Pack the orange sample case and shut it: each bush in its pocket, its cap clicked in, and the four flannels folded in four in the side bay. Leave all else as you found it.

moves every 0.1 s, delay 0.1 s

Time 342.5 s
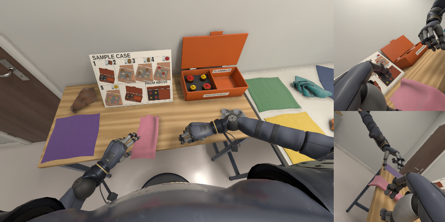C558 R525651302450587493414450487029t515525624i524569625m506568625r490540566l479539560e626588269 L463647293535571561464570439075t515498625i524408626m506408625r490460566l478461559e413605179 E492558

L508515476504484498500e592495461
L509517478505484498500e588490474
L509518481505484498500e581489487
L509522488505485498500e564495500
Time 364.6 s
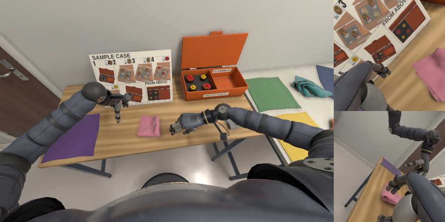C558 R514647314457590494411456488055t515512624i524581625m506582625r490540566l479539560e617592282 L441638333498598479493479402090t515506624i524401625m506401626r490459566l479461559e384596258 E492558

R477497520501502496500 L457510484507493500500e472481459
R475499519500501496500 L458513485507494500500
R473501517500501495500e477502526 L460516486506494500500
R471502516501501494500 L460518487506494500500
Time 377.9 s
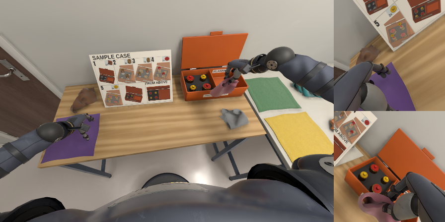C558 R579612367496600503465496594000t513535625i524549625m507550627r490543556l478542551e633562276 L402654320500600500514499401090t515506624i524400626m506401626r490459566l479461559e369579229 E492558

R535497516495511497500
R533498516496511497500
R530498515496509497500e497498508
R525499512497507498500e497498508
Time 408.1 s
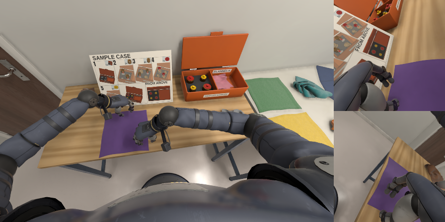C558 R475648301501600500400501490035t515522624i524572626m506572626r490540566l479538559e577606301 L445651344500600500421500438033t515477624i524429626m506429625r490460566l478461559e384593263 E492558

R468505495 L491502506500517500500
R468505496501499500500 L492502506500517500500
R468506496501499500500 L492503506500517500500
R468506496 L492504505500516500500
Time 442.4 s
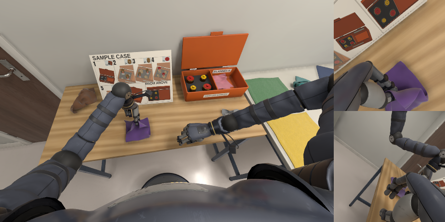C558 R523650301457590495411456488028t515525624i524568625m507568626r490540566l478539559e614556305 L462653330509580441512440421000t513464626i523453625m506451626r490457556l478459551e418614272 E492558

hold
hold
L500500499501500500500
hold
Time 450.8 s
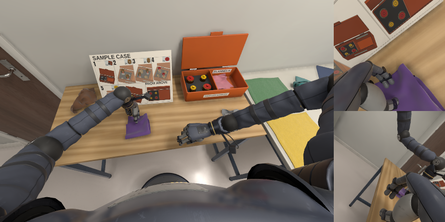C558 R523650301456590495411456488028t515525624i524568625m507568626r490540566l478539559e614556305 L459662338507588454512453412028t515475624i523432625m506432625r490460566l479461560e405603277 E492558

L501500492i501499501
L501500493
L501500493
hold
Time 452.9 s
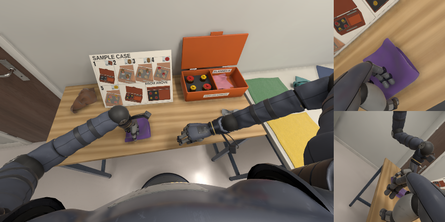C558 R523650301456590495411456488028t515525624i524568625m507568626r490540566l478539559e614556305 L461660312507588454512453413028t515475624i524432626m506432625r490460566l479461560e396605264 E492558

hold
hold
L500500497
L501500495
L501500493
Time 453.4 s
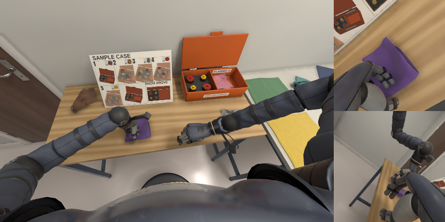C558 R523650301456590495411456488028t515525624i524568625m507568626r490540566l478539559e614556305 L461660311507588454512453412028t515475624i524432626m506432625r490460566l479461560e396606263 E492558

L501499493
L501500492
L501500493
L501500493
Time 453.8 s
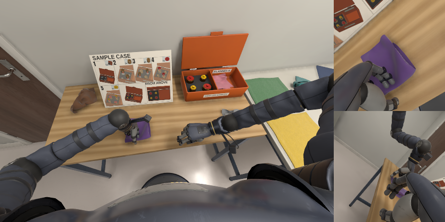C558 R523650301456590495411456488028t515525624i524568625m507568626r490540566l478539559e614556305 L462660308507588454512453412028t515475624i524432626m506432625r490460566l479461560e395606262 E492558

L501500493
L501500493
L501500493
hold
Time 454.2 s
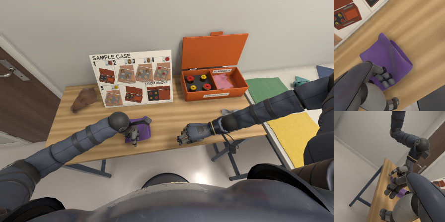C558 R523650301456590495411456488028t515525624i524568625m507568626r490540566l478539559e614556305 L462660305507588454512453412028t515475624i524432626m506432625r490460566l479461560e394606260 E492558

hold
hold
R496498504500500499500t500496500i500504500m500504500 L498493500502500500500
R492496509500500497500e495497505 L497485500504500501500
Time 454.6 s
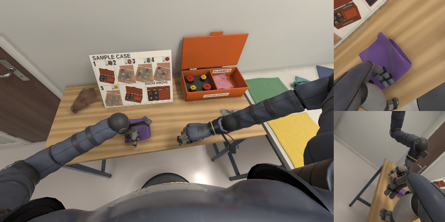C558 R522650301457590495411457488030t515524625i524569625m507569626r490540566l478539559e613556306 L462659304507589455512454412028t515475624i524432626m506432625r490460566l479461560e394606260 E492558

R486494514500500496500e492496508 L495477500506500501500
R482494518501500495500t500499500e487495512 L491473502508500501500
R477494521501500495500e481496516 L479476507509500501500
R474495523501500495500 L468481512509500501500
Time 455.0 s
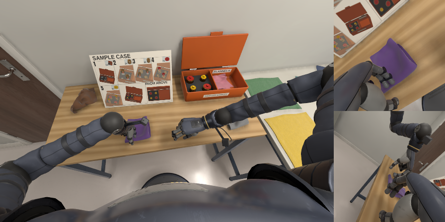C558 R515648309463593495408463487036t515521625i524572625m507572626r490540566l478539559e608554311 L457649306505593465513464407028t515475624i524432626m506432625r490460566l479461560e388602258 E492558

R472496523501500495500 L462485515509500501500
R472496523501500496500 L460487516508500501500
R473497522500500496500 L460488516508500501500
R474497522501500496500 L460488517509500502500
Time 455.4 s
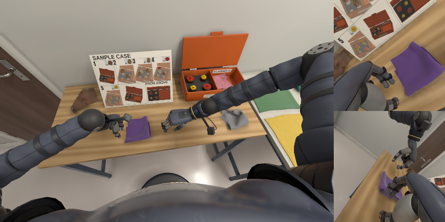C558 R504646318469595495406469487036t515521625i524572625m507572626r490540566l478539559e595550319 L441643313504597477513476404028t515475624i524432626m506432625r490460566l479461560e378592251 E492558

R474498521501500496500 L460489517509500502500
R474499520501500496500 L460491517508499501500e483474483
R475500519501500496500 L460493518508498501500e485475485
R476502517501501497500 L460495519508498501500
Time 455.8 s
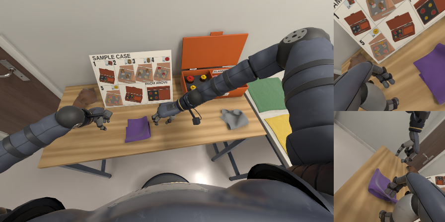C558 R493646327475597496404475486036t515521625i524572625m507572626r490540566l478539559e579546326 L424639321502599489515489402028t515475624i524432626m506432625r490460566l479461560e371581244 E492558

R477504515501501497500 L461497520508497502500
R478505514501500497500 L461498520508496502500
R480507513501500497500 L461500521507496502500
R480508512501500497500 L460502522507495501500
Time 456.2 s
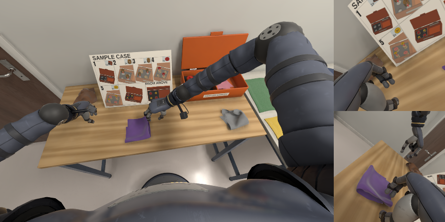C558 R484648333480598497403480487036t515521625i524572625m507572626r490540566l478539559e566546328 L407638331499600500520500402028t515475624i524432626m506432625r490460566l479461560e368576240 E492558

R480509511500500497500 L462502522507495501500
R480508511500500497500e474505501 L463502521507495502500
R482507510501500497500e480508501 L466502519506495502500
R485506508501500498500 L470502517505496501500
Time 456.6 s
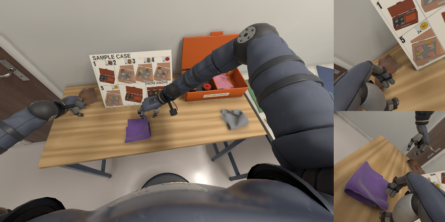C558 R476652338484599498402484486036t515521625i524572625m507572626r490540566l478539559e555548329 L391639340497600509527509404028t515475624i524432626m506432625r490460566l479461560e368576239 E492558

R489505506 L477501513505497501500
R492504505501500499500 L484501509504497501500
R495502503 L491500505
hold
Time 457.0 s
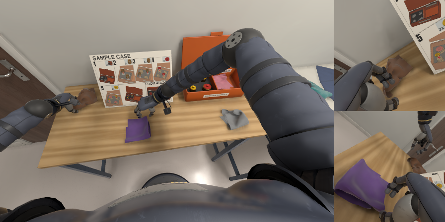C558 R472654340486599499402486486036t515521625i524572625m507572626r490540566l478539559e550549328 L383640344496599513530514406028t515475624i524432626m506432625r490460566l479461560e368577240 E492558

hold
hold
hold
R500506500500500499500e500507500
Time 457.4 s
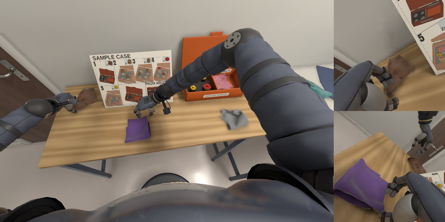C558 R472654340486599499402486486036t515521625i524572625m507572626r490540566l478539559e549549328 L383640344496599514530514406028t515475624i524432626m506432625r490460566l479461560e368577240 E492558

R499512500e498513500
R499517500500500498500e497516499
R498517500500500498500e497515498
R498517499e496516498
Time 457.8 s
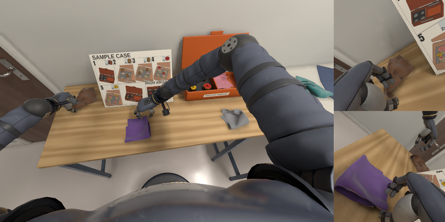C558 R471660340488599498402488486036t515521625i524572625m507572626r490540566l478539559e549555328 L383639344496599514530514406028t515475624i524432626m506432625r490460566l479461560e368577240 E492558

R499515499500500499500e496513498
R500508500e498507499
R500502500
R500500500
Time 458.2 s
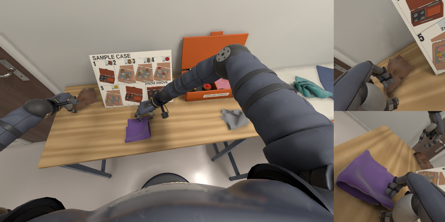C558 R471664340489599498402489486036t515521625i524572625m507572626r490540566l478539559e547559327 L383640344496599514530514406028t515475624i524432626m506432625r490460566l479461560e368577240 E492558

hold
Rt500505500i500496500m500495500
Rt500506500m500494500
Ri500496500
Rt500505500i500496500m500494500
Rt500504500i500496500m500494500
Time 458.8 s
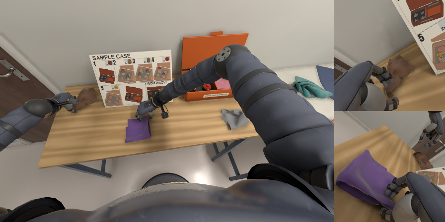C558 R471664340489599498402489486024t515527625i524568625m507566626r490540566l478539559e547559327 L383640344496599514530514406028t515475624i524432626m506432625r490460566l479461560e368577240 E492558

Rt500504500i500496500m500494500
Rt500504500i500495500m500494500
Rt500505500m500494500
Rt500505500i500495500m500494500
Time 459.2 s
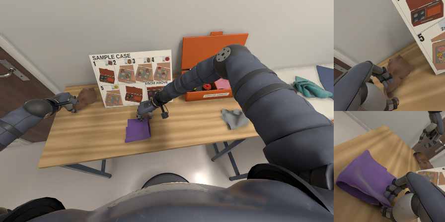C558 R471664340489599498402489486013t515532625i524562625m507558626r490540566l478539559e547559327 L383640344496599514530514406028t515475624i524432626m506432625r490460566l479461560e368577240 E492558

Rt500505500i500495500m500494500
Rt500505500i500495500m500494500
Rt499505500i500495500m500494500
Rt499505500i500495500m500494499
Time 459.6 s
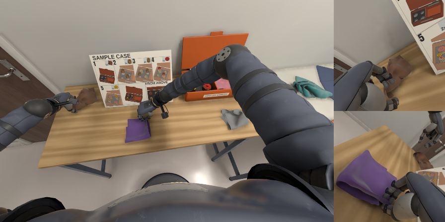C558 R471664340489599498402489486001t515537625i524556625m507551626r490540566l478539559e547559327 L383640344496599514530514406028t515475624i524432626m506432625r490460566l479461560e368577240 E492558

Rt500506500i500495500
Rt500508499i500494500
Rt500506499i500494499
Rm499496498
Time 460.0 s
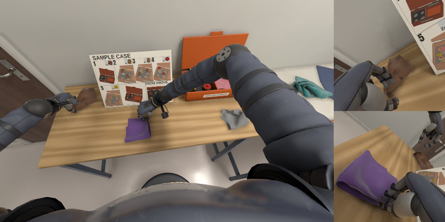C558 R471664340489599498402489486000t516538626i524552626m507551627r490540566l478539559e547559327 L383640344496599514530514406028t515475624i524432626m506432625r490460566l479461560e368577240 E492558

Rt500514495i498495498m498492496r500500499
Rt501522492i497492496m498488494r500500497l501500497
Rt502527488i496489495m498485492
Rt502527489r500500497
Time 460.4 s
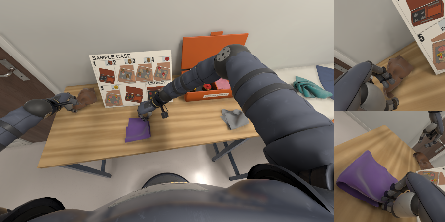C558 R471664340489599498402489486000t516539626i524551626m508550627r490540564l479539557e547559327 L383640344496599514530514406028t515475624i524432626m506432625r490460566l479461560e368577240 E492558

Rm497486492r500500497l501501498
Rl501501498
Rr500500497l500500498
Rr500500497l500500498
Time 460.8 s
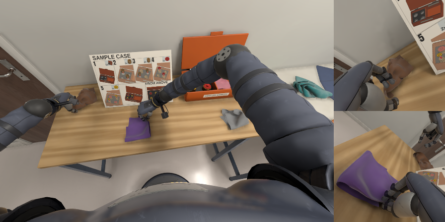C558 R471664340489599498402489486000t516540625i524552626m507549627r490540561l479540555e547559327 L383640344496599514530514406028t515475624i524432626m506432625r490460566l479461560e368577240 E492558

R500500499l500500498
R501497498500500503500r500501497l500501498
R502494497499499507500l500501498
R503493495499499508500e525513500
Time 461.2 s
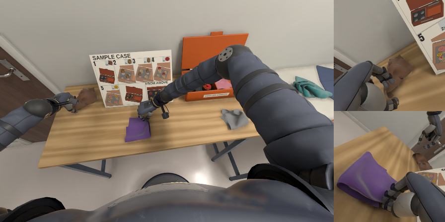C558 R471662339485599498402485486000t516540625i524552626m507549627r490541557l479541552e552560328 L383640344496599514530514406028t515475624i524432626m506432625r490460566l479461560e369577240 E492558

R503494495499499508500r500501499l500501499e526513498
R503495494499498507500e520513498
R503497493499497506500r500501499
R502498492499497505500r499501499
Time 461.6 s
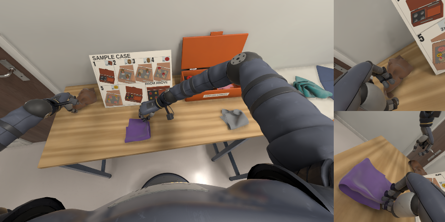C558 R472660337475597496405475483000t516539625i524551626m507549627r490542557l478541551e560565327 L383640344496599514530514406028t515475624i524432626m506432625r490460566l479461560e368577240 E492558

R502498492499497504500
R503498492499497504500r500501499
R504499492499497504500
R504500492499497504500
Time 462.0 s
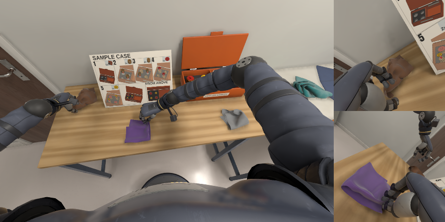C558 R473659333469595494407469480000t516539625i524551626m507549626r490543556l478542551e564568326 L383640344496599514530514406028t515475624i524432626m506432625r490460566l479461560e368577240 E492558

R503499493499497503500
R501499495499498502500
hold
hold
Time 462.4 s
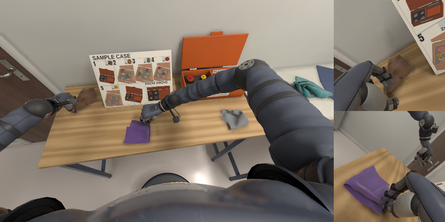C558 R474659331467594492409466478000t516539625i524551626m507549626r490543556l478542551e566569326 L383640344496599514530514406028t515475624i524432626m506432625r490460566l479461560e368577240 E492558

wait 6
R501501499t501521491i498492496m498491494r500500501
R501503499t500505497i500504500m499504498r500499502l500500503
R501503500t499488499i501518501m499519500r500498505l501498506
R501503500t499482500i500519501m499521500r500498508l501498507
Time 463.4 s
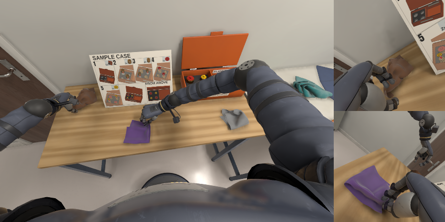C558 R474660331467594492409466478000t516540625i524554626m507552626r490542557l478541553e566570325 L383640344496599514530514406028t515475624i524432626m506432625r490460566l479461560e368577240 E492558

R501503500t499480500i499516499m499519499
R502503500t500490500i499507499m500508499l500499503
Ri500502499m500502499r500500502
Rm500499500r500500502
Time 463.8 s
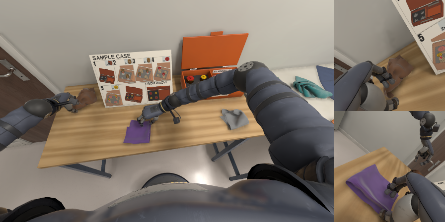C558 R474661331467594492409466478035t515522624i523572625m506573625r490540564l479539559e566571325 L383640344496599514530514406028t515475624i524432626m506432625r490460566l479461560e368577240 E492558

R500500500
hold
hold
R500500500
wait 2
R501496500t500492500i500508500m500508500 L507500499499502500500t500504500i500495500m500495500
R502491500 L515501497499504500500
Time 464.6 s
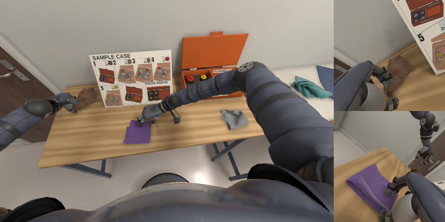C558 R474661331467594492409466478037t515521624i524573625m506573625r490540566l479539559e566570325 L384640344496599513529514405029t515475624i524431626m506431625r490460566l479461560e368577240 E492558

R503485501 L525502495498507500500t500504500
R505482500 L531502493497509499500
R506480500500501500500 L538502493497511499500
R508481499 L542503492497512499500
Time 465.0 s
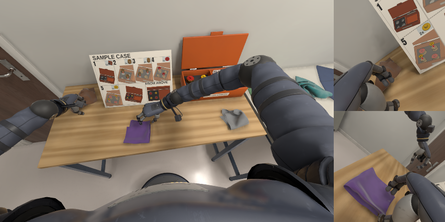C558 R476654331467594492409466478050t515514624i524580625m506579625r490540566l479539559e570564326 L397641342498599510517510402037t515479624i524427626m506427625r490460566l479461560e369578241 E492558

R511485498500502499500 L545504491497514500500
R513489497500503499500 L546504491496514500500e504506510
R514492496500504499500 L546504491496515500500
R515494496500504499500 L546505492496515500500
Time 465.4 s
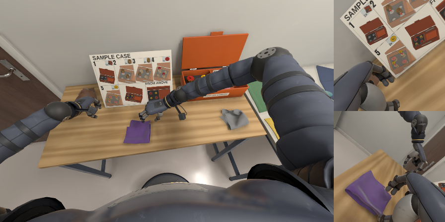C558 R481649330467594494407467482051t515514624i524580625m506579625r490540566l479539559e576559326 L416643338499600505497505400037t515479624i524427626m506427625r490460566l479461560e371581245 E492558

R515494496500504498500 L545506492497515500500
R516495496500504498500 L545507491497515500500
R517497495500503499500 L543510491498516500500
R518499494500503500500 L541514492498517500500
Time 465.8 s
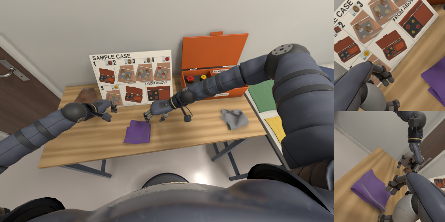C558 R488647328469595496406469487051t515514624i524580625m506579625r490540566l479539559e584557324 L435646334500600501474501403037t515479624i524427626m506427625r490460566l479461560e375587250 E492558

R517501494 L536516493499515500500
R515502495500502500500 L530515494500513499500
R511502496 L522513495500510499500
R508501497 L515510497500507500500
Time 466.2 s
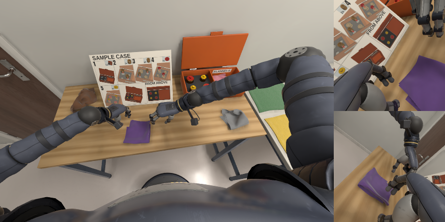C558 R494647326469595497406469490051t515514624i524580625m506579625r490540566l479539559e590557321 L448652331500600500456500410037t515479624i524427626m506427625r490460566l479461560e379592254 E492558

L508505498500504500500
R501500499500501500500
R500500500
hold
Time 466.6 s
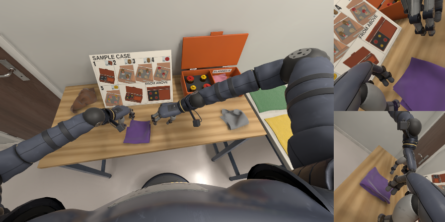C558 R495647326469595497405469491051t515514624i524580625m506579625r490540566l479539559e592557320 L450653331500600500453500412037t515479624i524427626m506427625r490460566l479461560e380593255 E492558

L500501500
L500505500501501500500
L500510501
L500513501501502499500
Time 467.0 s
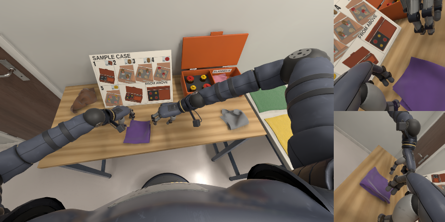C558 R495647326469595497405469491051t515514624i524580625m506579625r490540566l479539559e592557320 L450656331500600501452501412037t515479624i524427626m506427625r490460566l479461560e381594255 E492558

L500514501501502499500
L499514501501502499500
L499513501
L500513501501501500500
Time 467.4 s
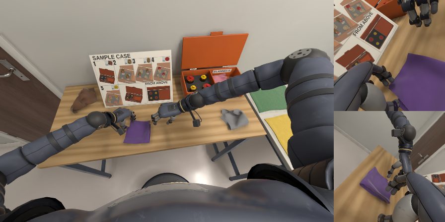C558 R495647326469595497405469491051t515514624i524580625m506579625r490540566l479539559e592557320 L450661332501600502450502414037t515479624i524427626m506427625r490460566l479461560e382595254 E492558

L500512501501502500500
L500507500e500499501
Le499498501
hold
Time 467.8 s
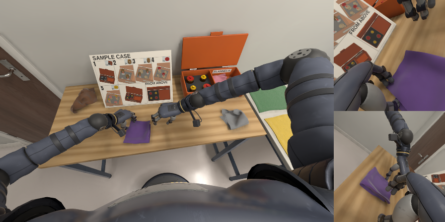C558 R495647326469595497405469491051t515514624i524580625m506579625r490540566l479539559e591558321 L450664332501600503448503415037t515479624i524427626m506427625r490460566l479461560e382596255 E492558

hold
L499502499t500491500i500509500m500508500
L498502498t500487500i500513500m500511500
L498503497i500513499m500512500
L497503496500500500500t500496500i499508499m500505500
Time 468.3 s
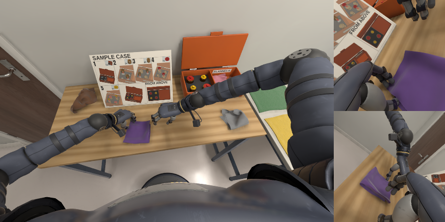C558 R495647326469595497405469491051t515514624i524580625m506579625r490540566l479539559e591558321 L450664332502600503448504415021t515471625i524435626m506435625r490460566l479461560e382596254 E492558

L497503495t500496500m500504500
L497502496t501490497i499507498m500505498r500500499l500500499
L497502496t502477491i498513496m500511495r500500497l500500497
L497502496t504469485i497518493m499515492l501500497
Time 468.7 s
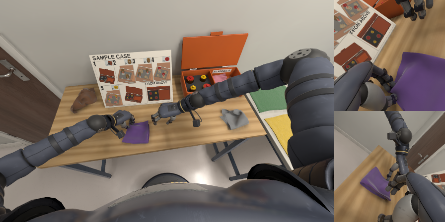C558 R495647326469595497405469491051t515514624i524580625m506579625r490540566l479539559e591558321 L449664331502600504448504415005t515462623i524442625m506442624r490460565l479461559e381595253 E492558

L498501497t503479490i498512495m499510495r500500497
L498501497t502484493i498510496m499506498r500500497l501499497
Lt502490496i498509497m500499502
Lt501495498i498507498m501497503r500500497
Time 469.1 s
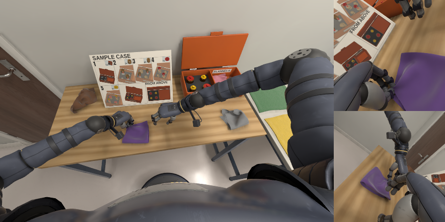C558 R495647326469595497405469491051t515514624i524580625m506579625r490540566l479539559e591558321 L448664329502600503448504415000t516454620i524444624m505452620r490460561l479460556e380595252 E492558

L499502499t500499500i499506499m501496503r500500497l500500498
Lt500501501i499505499m501496503l500500498
Lt500502502i499504500m500495503r499499498l500500498
Lt500503501l500499499
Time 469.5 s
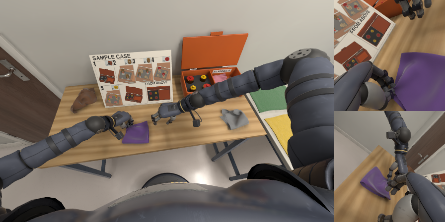C558 R495647326469595497405469491051t515514624i524580625m506579625r490540566l479539559e591558321 L448664329502600504448504415000t516456622i524445625m506449622r491460558l479460553e380595252 E492558

Lt500503501i499503499r499498500l500499500
Lt500502501i500503499r500499502l500500502
Lt500502501r500500503
Li500502500r500501503l501501503
